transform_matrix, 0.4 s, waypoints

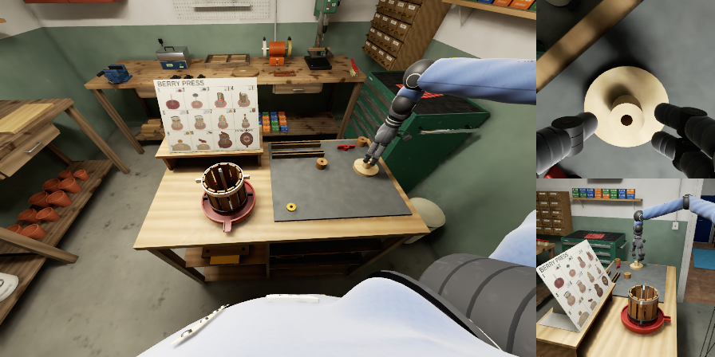R 654 -621 957, 0 0 -100, -64 76 0, 54, tips 0 -39 176, 15 37 178, -15 37 178. Base. Head -10 50. Camera 131 -23 1543, 63 -11 -77, -18 -98 -1
matrix: -0.765 -0.644 0.000 0.654 -0.644 0.765 -0.004 -0.621 0.002 -0.003 -1.000 0.957; gripper: 0.054; thumb: 0.000 -0.039 0.176; index: 0.015 0.037 0.178; middle: -0.015 0.037 0.178
base: 0.000 0.000 0.000
head: -0.182 0.870

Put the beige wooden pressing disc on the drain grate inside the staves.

matrix: -0.761 -0.649 0.006 0.656 -0.649 0.761 0.002 -0.619 -0.006 -0.002 -1.000 0.935; middle: -0.015 0.038 0.178
head: -0.170 0.868
